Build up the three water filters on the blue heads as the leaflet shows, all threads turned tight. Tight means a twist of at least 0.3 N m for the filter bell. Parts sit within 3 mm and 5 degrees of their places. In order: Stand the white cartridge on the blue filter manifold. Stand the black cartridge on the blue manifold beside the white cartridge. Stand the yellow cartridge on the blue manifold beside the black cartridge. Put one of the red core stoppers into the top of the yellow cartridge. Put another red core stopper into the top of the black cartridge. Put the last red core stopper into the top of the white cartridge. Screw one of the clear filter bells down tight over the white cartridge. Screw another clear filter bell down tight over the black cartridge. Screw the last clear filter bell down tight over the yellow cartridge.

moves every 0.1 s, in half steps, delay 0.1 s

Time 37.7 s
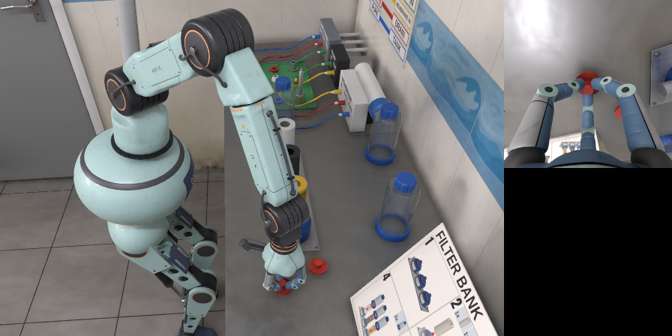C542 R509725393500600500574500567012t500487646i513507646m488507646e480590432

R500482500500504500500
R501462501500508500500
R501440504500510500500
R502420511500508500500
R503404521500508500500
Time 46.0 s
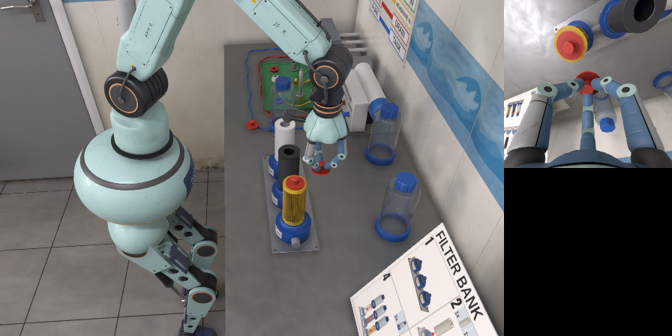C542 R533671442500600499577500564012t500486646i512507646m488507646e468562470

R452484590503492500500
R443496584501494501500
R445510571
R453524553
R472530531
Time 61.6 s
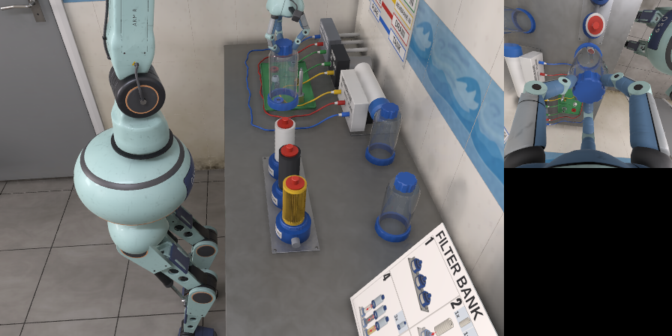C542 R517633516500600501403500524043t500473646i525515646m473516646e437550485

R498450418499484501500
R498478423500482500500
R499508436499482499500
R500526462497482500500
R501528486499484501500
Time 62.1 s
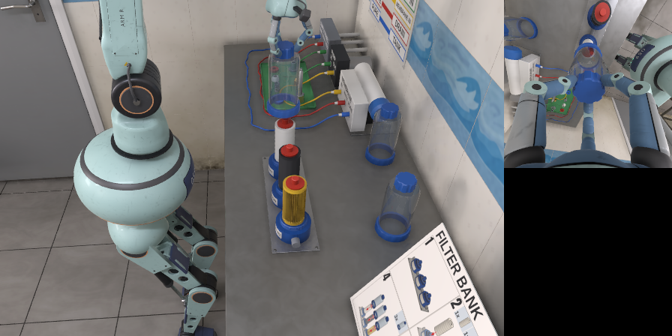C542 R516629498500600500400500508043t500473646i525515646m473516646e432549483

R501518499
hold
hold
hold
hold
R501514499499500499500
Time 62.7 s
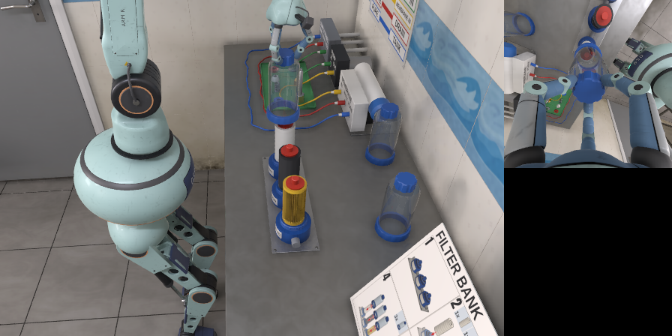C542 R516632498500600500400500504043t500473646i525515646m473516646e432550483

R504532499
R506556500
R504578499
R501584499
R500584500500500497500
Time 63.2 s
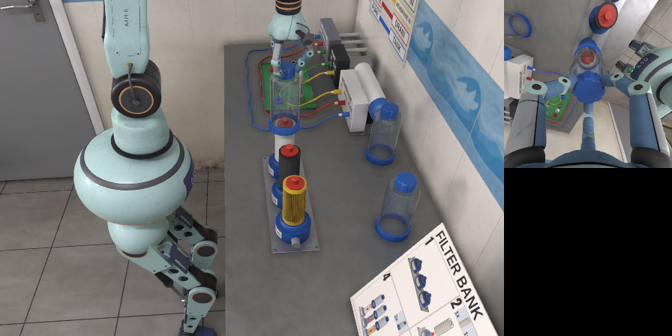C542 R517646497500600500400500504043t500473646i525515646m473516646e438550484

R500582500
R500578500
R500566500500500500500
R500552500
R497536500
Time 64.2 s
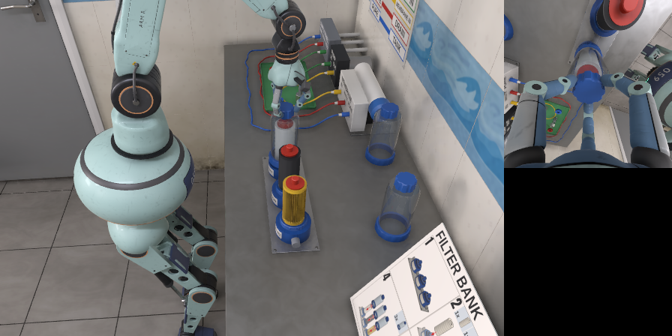C542 R517672497501600500400501504043t500473646i525515646m473517646e451553487

hold
R500502500500522500500
R500502500500548500500
R499502499500576500500
R497502500499598501500
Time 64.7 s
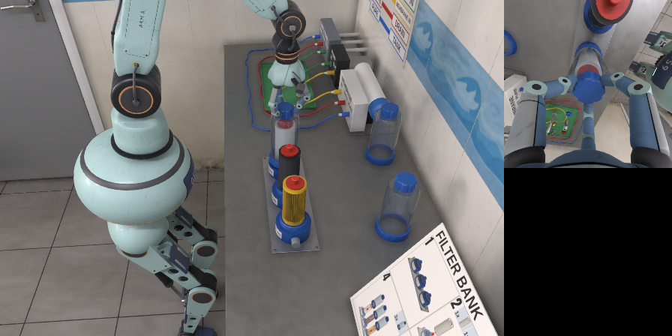C542 R517672497501600500404501527043t500473646i525515646m473517646e451553487

R499502501500608503500
R499502501501610501500t500522490i471485484m529482484
R499502501500608500500
R499502501500608500500
R501502501500610500500
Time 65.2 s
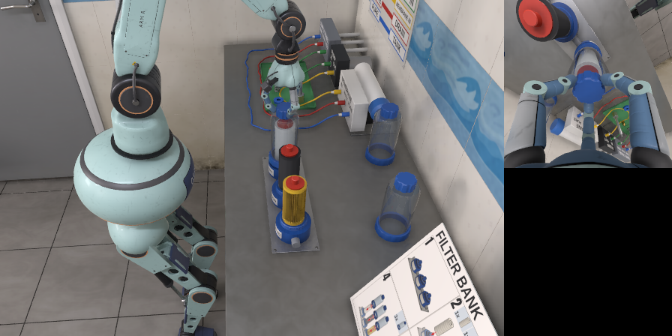C542 R516673497500600500471500596043t500473646i526514646m474517646e451553486

R501502501499608501500
R501502501499608501500i470486485m528481485
R503502500500608500500
R503502500500608500500
R504502499500608500500
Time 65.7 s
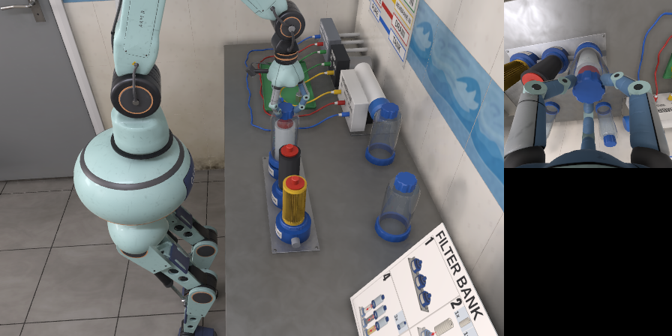C542 R516673498500600500566500575043t500473646i526515646m474517646e451553487

R504502499499610501500
R504502499497608500500
R503502497499608499500i469487484m527482485
R503502497500610500500
R504502496499610501500
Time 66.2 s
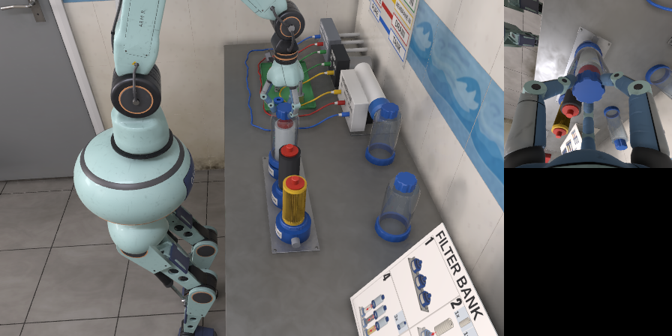C542 R516673498500600500597500474043t500472646i526514646m474516646e451554487

R503502494499608501500
R502502496500610500500
R502502496500610500500
R500502494499608501500
R500502494499608501500
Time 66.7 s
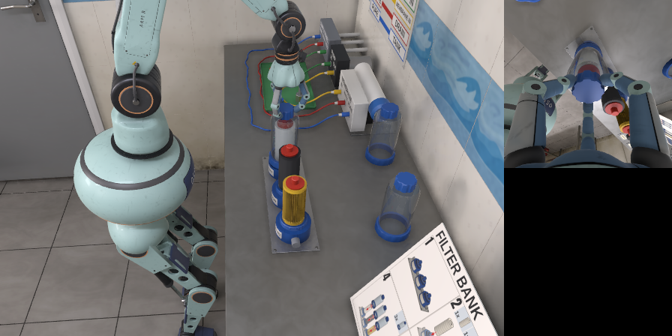C542 R517673498500600501538500407043t500472646i525514646m474515646e451554487

R499502496499608501500
R499502496499608501500i470489485
R499502496499608501500
R497502497499610501500
R497502497499608501500
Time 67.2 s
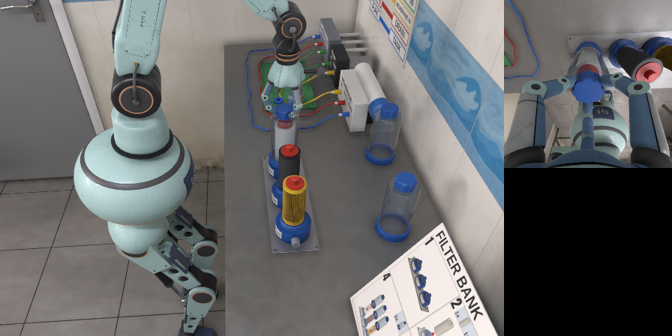C542 R517673498500600500442500419043t500472646i525515646m473515646e452554487

R497502497499602501500
R497502497499564501500
R499502499499524501500
Ri472487485m529484485
hold
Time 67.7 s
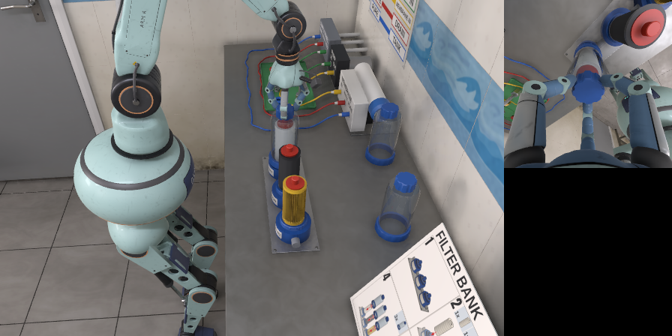C542 R517673497500600500406500465043t500472646i524515646m472515646e452554487

R497502500t500517494i478489490m523487490
R497502500500498500500t500506498i492496497m508495497
Rt500499500i501501500m499500500
R497502500501494501500t500497500i502502500m498502500
R497502500501482501500t500496500i504502500m497503500
R499500499500448500500i503502500m497502500
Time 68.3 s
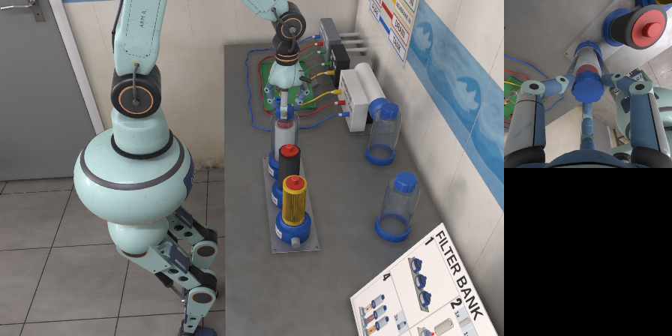C542 R517674497500600500409500459049t500468646i527517646m470517646e452554487

R500498500500416500500t500498500m499501500
R500498500500400500500m500499500
R500500500500396500500t500498500i501501500m501500500
R500500500500398500500i502500500
R500500500500396500500t500498500m500501500
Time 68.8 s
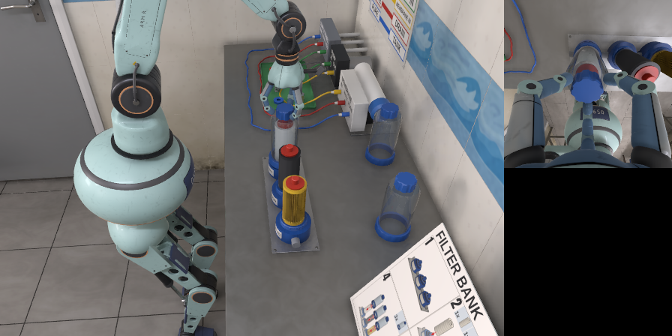C542 R517673497500600500475500403054t500465646i530518646m469518646e452554487

R500500500503396500500
R500500500503398500500
R500500500500398500500i501501501
R500500500500398500500
R500500500500396500500
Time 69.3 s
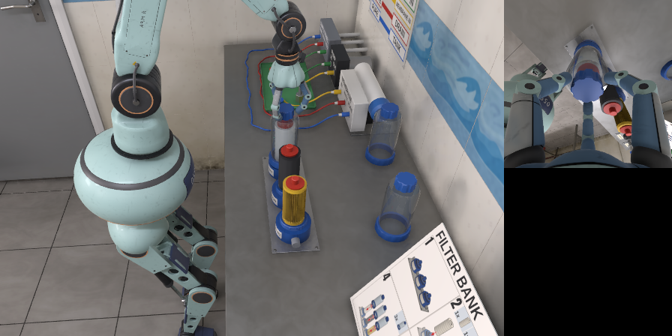C542 R517673497500600500566500425057t500464646i532518647m469518646e452554487

R500500500501398499500
R500500500503400500500
R500500500500398500500
R500500500500396500500
R500500500500398500500
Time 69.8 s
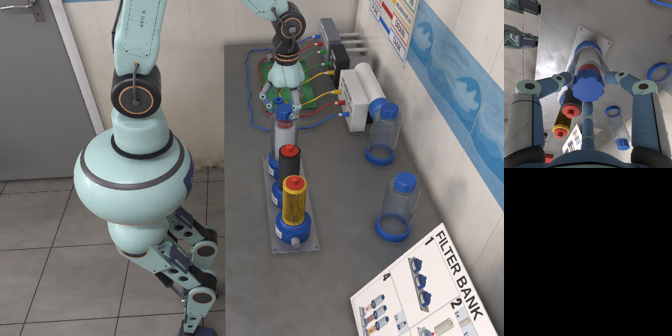C542 R517673497500600500600500502057t500464646i532519647m469518646e451554487

R500500500500396500500
R500500500500404500500
R500500500500440500500
hold
hold
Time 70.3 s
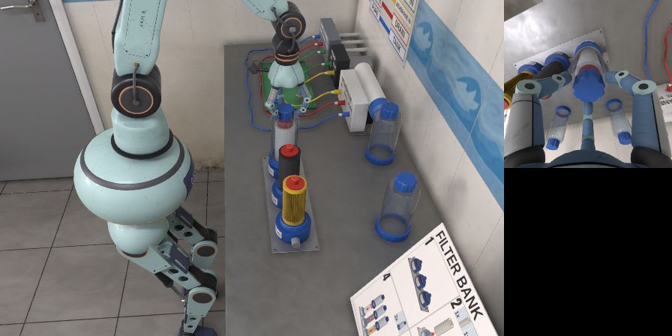C542 R517673497500600500571500570057t500464646i532519647m469518646e451554487

hold
Rt500504501i495497500m503498501
hold
Rt500505500m504498500
Rt500506500i499499500m505497500
R500500500500502500500t500506500m505497500
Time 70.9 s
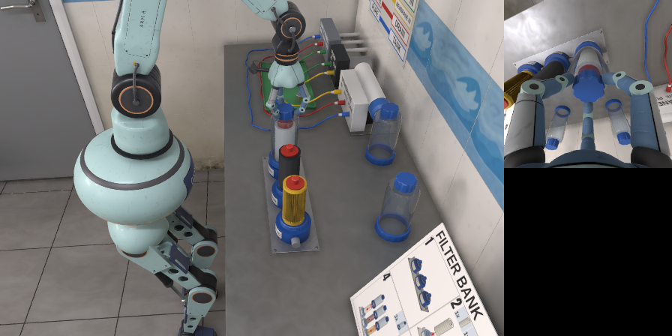C542 R517673497500600500572500570048t500469647i528517647m473516647e451554487

R500500500500508500500t500501500m505497500
R500500500500524500500t500506498i492495498m506496498
R500502500500546500500t500515494i480489492m517489492
R500502500500576500500t500524490i470484485m526483485
R500500500500600500500t500525488i468484483m528482483
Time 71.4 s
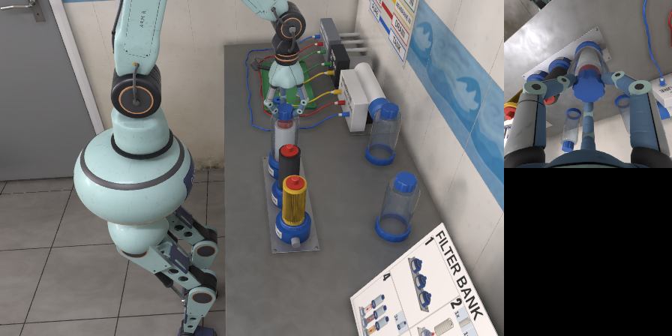C542 R516674497500600500591500541043t500471647i528515647m475515646e452554487

R500500500500610500500m527483484
R500500500500610500500t500524489
R503500500500612500500
R503500500499610501500
R503500500499610501500
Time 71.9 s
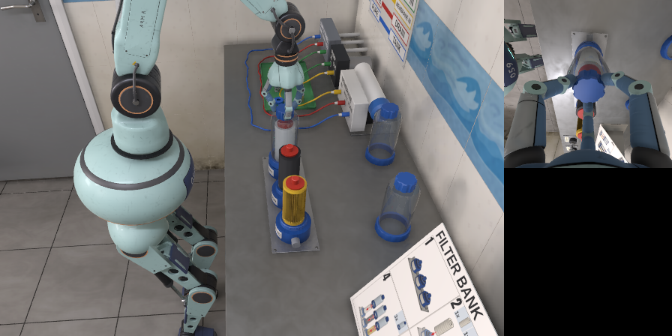C542 R516674498500600500582500442043t500471646i527515646m475514646e452554487

R503500497499610499500
R503500497499612499500
R503500497499612501500
R503500497499612501500
R503500497500610500500i471485485
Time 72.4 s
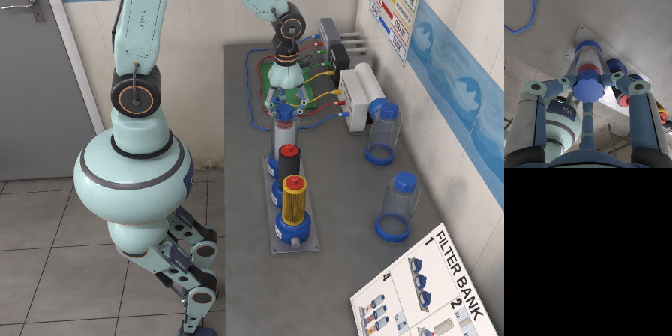C542 R516674498500600500491500400043t500471646i526515646m474513646e452554487

R502500496499610499500
R502500496497610500500
R502500496499612501500
R502500496499604501500
R500500497499564501500
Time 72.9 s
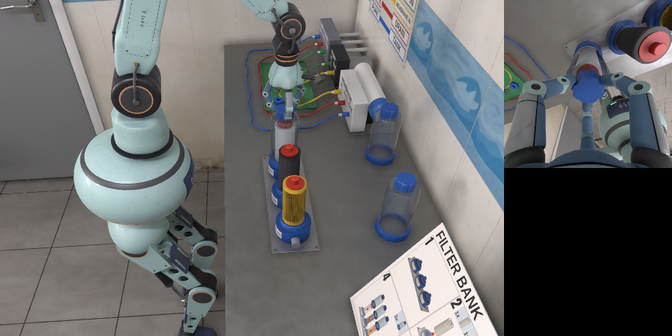C542 R517674498500600500410500456043t500471646i526515646m474513646e452554487

R500500497500522500500m530485483
R500500497500504500500
hold
Rt500518493i478487490m523488489
Rt500506498i492495497m508496497
R500500497500496500500t500499500i501500500m499500500
R500500497500492500500t500497500i503502500m498501500
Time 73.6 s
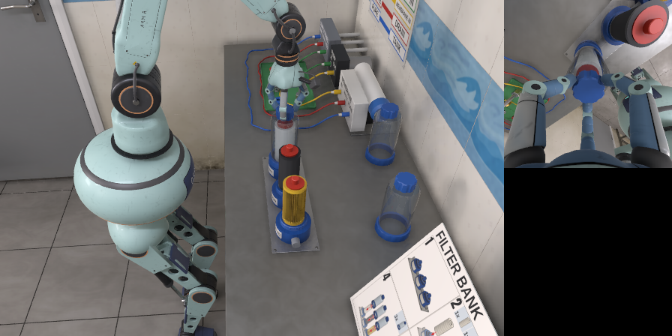C542 R517674498500600500406500466044t500471646i526516646m473514646e452554487

R499500499500480500500t500495500i504502500m497502500
R499500499500446500500t500494500i505502500m496504500
R500500500500410500500i503501500m497504500
R500500500500394500500t500498500m498502500
R500500500500392500500m500501500
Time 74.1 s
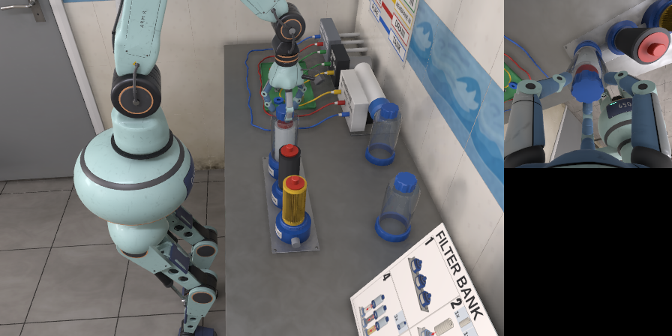C542 R517674498500600500427500432056t500464646i531518646m468518647e452554487

R500500500500390500500
R500500500500392500500
R500500500501392501500
R500500500501392501500
R500500500501394499500
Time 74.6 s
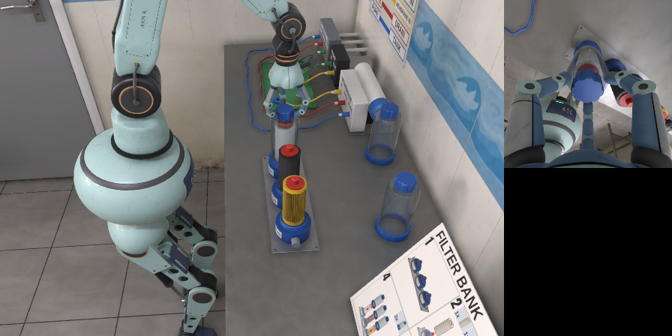C542 R516674498500600500521500402057t500463646i531518646m468519647e452554487

R500500500501392499500
R500500500500390500500
R500500500500392500500
R500500500501392501500
R500500500501390501500
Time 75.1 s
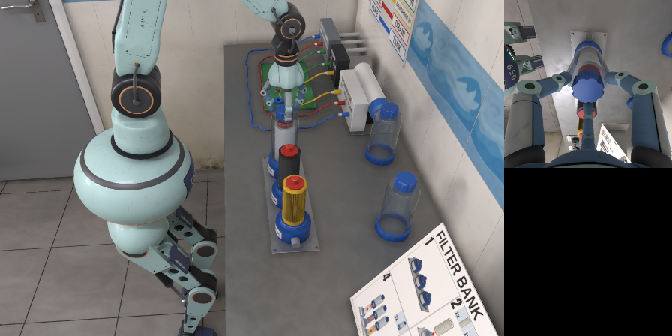C542 R516674498500600500597500476057t500463646i531518646m468519647e452554487

R500500500500390500500
R500500500501390499500
R500500500501390499500
R500500500500400500500
R500500500500436500500
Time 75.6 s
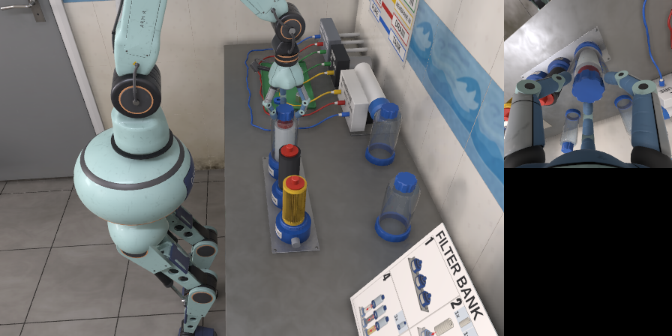C542 R516674498500600500571500571057t500463646i531518646m468519647e452554487

hold
hold
hold
Rt500505500i496497500m504497500
hold
Rt500505500m504497500
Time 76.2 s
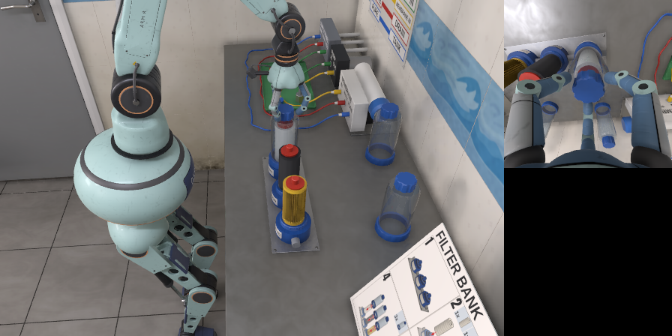C542 R516674498500600500556500583055t500464646i531518646m469518647e452554487

R500500500500502500500t500505500i496498500m505498500
Rt500505500i500501500m505498500
R500500500500506500500t500501500i499500500m501500500
R500500500500524500500t500509497i488493496m512493496
R501500501500546500500t500518493i476486489m522486489
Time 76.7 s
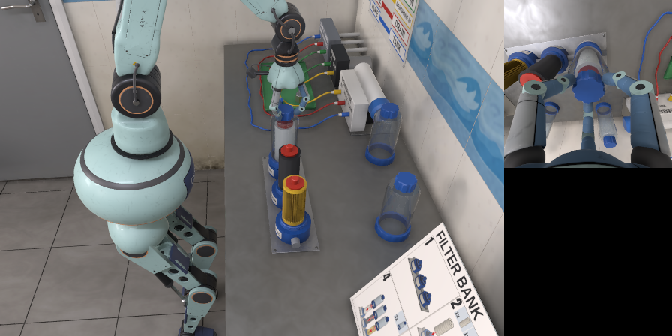C542 R516674497500600500560500580047t500470647i528516647m473516647e452554487

R500500500499572501500t500524489i469483483m529482483
R500500500499590501500i470484484
R500500500500596500500m527483484
R500500500500600500500
R500498500500600500500
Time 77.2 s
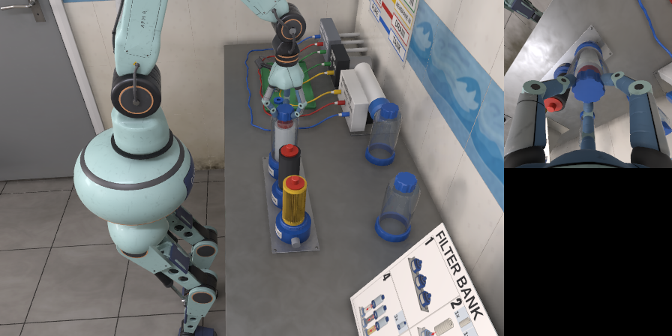C542 R516674497500600500596500526043t500471646i527515646m476515646e452554487

R501498501499598499500
R501500501497598500500
R503498500499600501500
R501498499500600500500
R501500499500600500500
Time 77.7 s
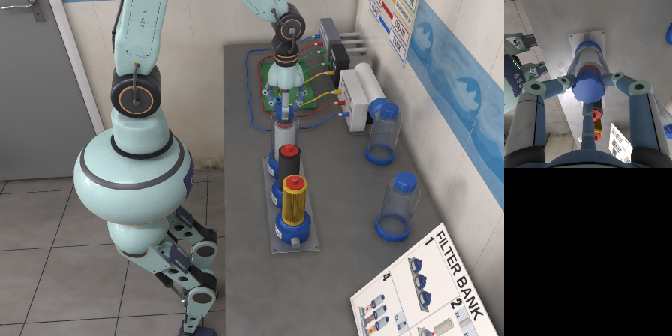C542 R516674498500600500572500431043t500471646i526515646m475514646e452554487

R501498499500600500500
R501498499499600501500
R501498499499598501500
R501498499497598500500
R501498499497600500500
